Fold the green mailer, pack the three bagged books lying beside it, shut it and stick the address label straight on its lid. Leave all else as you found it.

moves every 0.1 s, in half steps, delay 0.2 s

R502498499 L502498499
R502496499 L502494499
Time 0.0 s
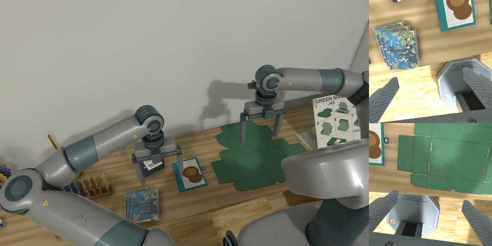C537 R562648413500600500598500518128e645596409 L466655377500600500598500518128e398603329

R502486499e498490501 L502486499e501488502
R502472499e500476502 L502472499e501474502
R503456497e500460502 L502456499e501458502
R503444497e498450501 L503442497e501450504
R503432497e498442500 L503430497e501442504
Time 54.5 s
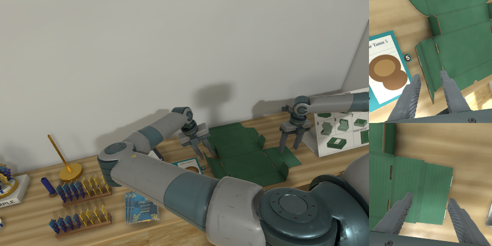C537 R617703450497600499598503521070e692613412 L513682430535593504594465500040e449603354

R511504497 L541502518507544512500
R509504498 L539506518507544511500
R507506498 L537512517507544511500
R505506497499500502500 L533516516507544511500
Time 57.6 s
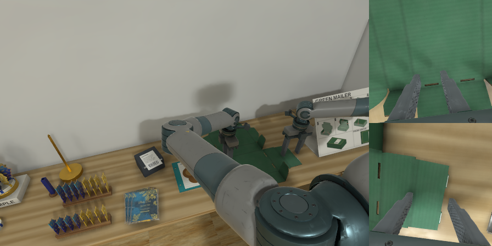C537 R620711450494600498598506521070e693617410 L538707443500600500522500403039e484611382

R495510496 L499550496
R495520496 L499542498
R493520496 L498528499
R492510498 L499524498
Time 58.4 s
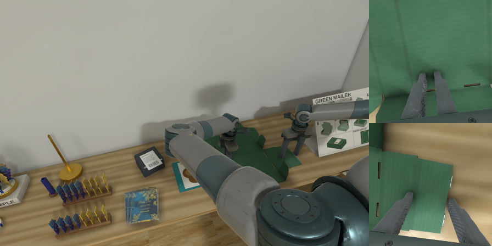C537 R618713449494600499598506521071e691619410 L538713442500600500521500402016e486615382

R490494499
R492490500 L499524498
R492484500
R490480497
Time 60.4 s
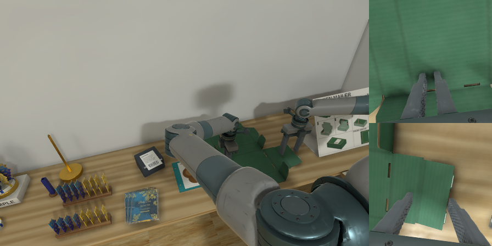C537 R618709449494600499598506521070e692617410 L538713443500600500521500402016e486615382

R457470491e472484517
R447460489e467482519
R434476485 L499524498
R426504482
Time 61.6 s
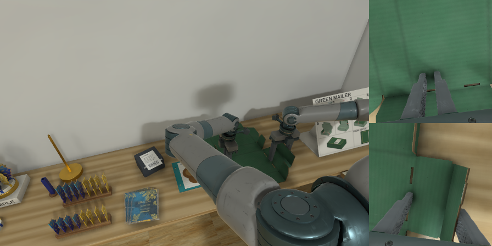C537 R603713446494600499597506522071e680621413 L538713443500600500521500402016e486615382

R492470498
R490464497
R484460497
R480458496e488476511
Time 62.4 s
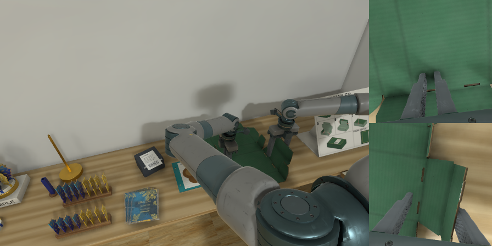C537 R598702445494600499597506522071e679615415 L538713443500600500521500402016e486615382

R455474491498500506500
R459480492
R488494499
R524508505501500498500
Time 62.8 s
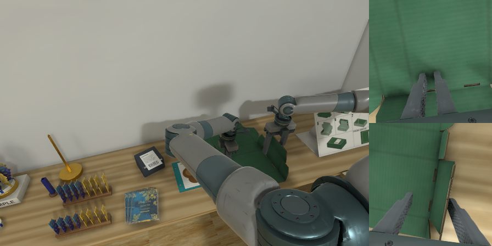C537 R590697443491600498597509521071e675614417 L538713443500600500521500402016e486615382

R551520511501500496500
R561520514501500496500
R566490515501500496500e544480492
R568450516501500496500
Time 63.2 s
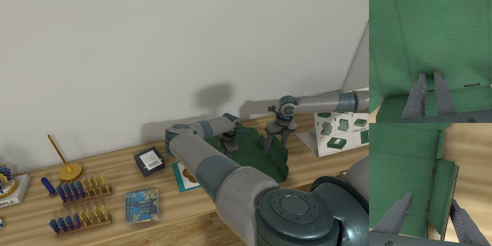C537 R598699445493600499597508521070e679615415 L538713443500600500521500402016e486615382

R544410505501500496500
R510398486500500494500
R464422458500500492500
R437458438501500488500
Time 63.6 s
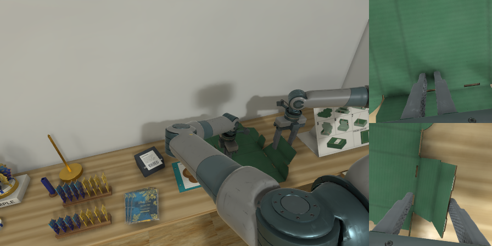C537 R604686445495600500598505521070e686607415 L538713443500600500521500402016e486615382

R444488444501500490500
hold
hold
hold
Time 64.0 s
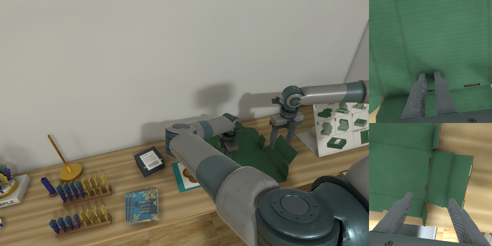C537 R596682437500600501598500521070e679605418 L538713443500600500521500402016e487615382

hold
hold
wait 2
R498502501
hold
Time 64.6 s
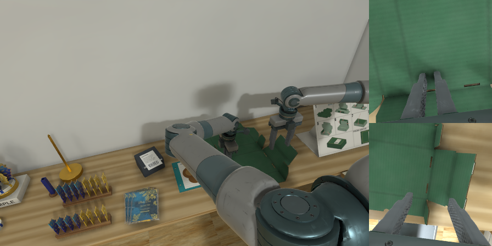C537 R596683437500600500598500521070e679606418 L538713443500600500521500402016e487615382

hold
R498500501
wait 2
R477508464504500499460e486500504
R456516429510500501460
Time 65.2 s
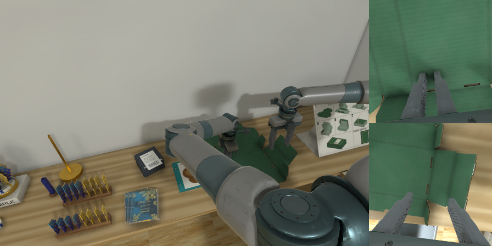C537 R596683437500600500598500521070e678606418 L538713443500600500521500402016e487615382

R440522401514500502460
R436522393516500503470
R436522391513500504500
R434524391513498504500
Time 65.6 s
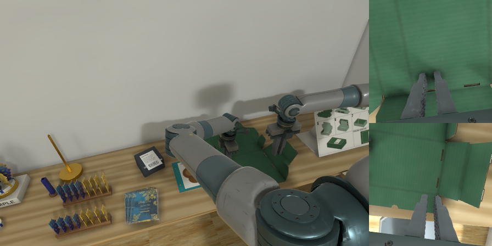C537 R588686424499600507598499521000e673608419 L538713443500600500521500402016e486615382

R428526397513500504500
R417528407513500504500
R404532424512500503500e383542493
R393536439510500503500e374538488
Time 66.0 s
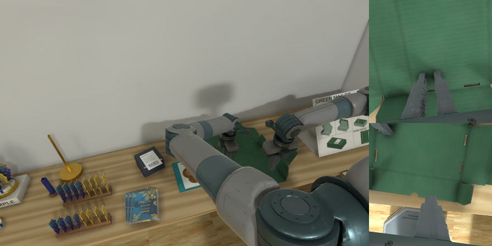C537 R574691404497599517598500521000e659616419 L538713443500600500521500402016e486615382

R386540454510500503500
R382540461508500502500
R381540465508500502500
R384540468508500502500e382534461
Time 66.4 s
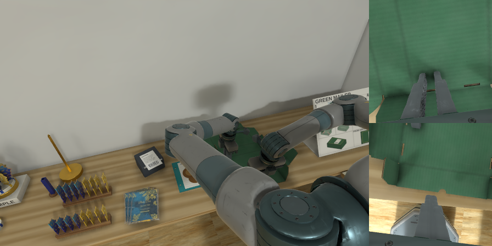C537 R555697396496598522598500521000e638623416 L538713443500600500521500402016e487615382

R408542479508498502500e410524467
R435540495
R465526513505500504500
R481508522505500504500
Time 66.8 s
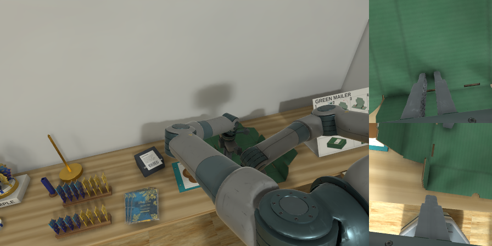C537 R541703393496597525598499522000e621627410 L538713443500600500521500402016e487615382

R492490527512500503500
R493476529517500505500
R494470536526500505500
R495468546529500507500
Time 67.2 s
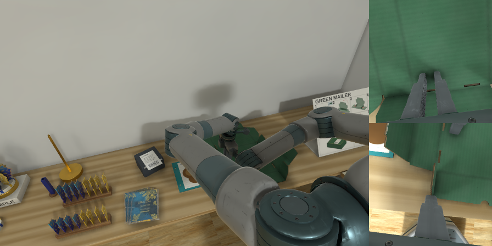C537 R538703396494595530598500522000e619627410 L538713443500600500521500402016e487615382

R494472555531500507500
R496478563533500508500
R495486565535500508500e494486505
R495492565535500508500e493488502
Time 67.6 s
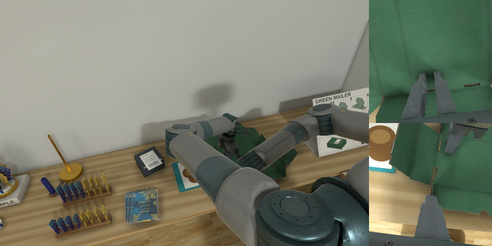C537 R537698403490589545598500522000e618624411 L538713443500600500521500402016e487615382

R495496559534500506500
R497496553532500505500
R497500551531500507500
R496506549527500506500
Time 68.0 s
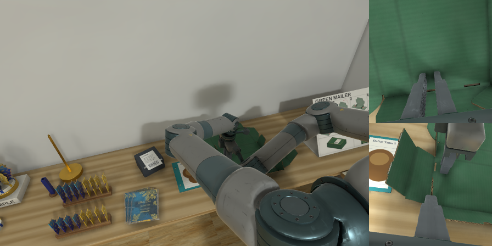C537 R536696413486576563598500522000e617623411 L538713443500600500521500402016e487615382

R495512544520500504500
R497516539512502501500
R500520523
R503522505e499506498
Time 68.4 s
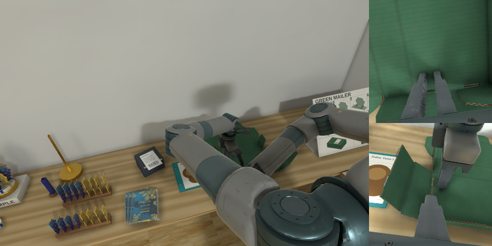C537 R535696420484568571598500522000e616624410 L538713443500600500521500402016e487615382

R503522497
hold
hold
hold
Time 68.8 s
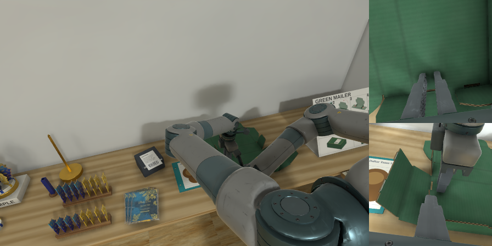C537 R535697421484566573598500521000e615624410 L538713443500600500521500402016e487615382

L496498505
L492474519
L486458556502500501500
L481448592
L481454613504500501500
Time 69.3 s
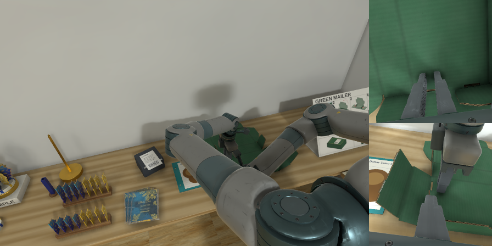C537 R534697421484566573598500521000e615624410 L537712444500600500521500402016e487614383

L477462620506500502500e594486542
L468470607
L456474587506500502500
L440482547
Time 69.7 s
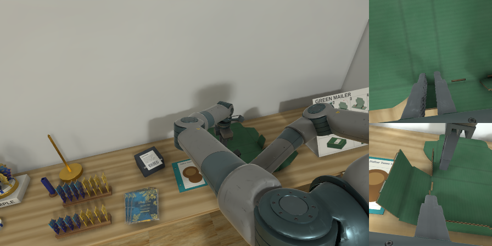C537 R534697421484566573598500521000e615624410 L533705463500600501521501402016e500611389

L433490509
L445496482
L471498471
L494492469502500501500
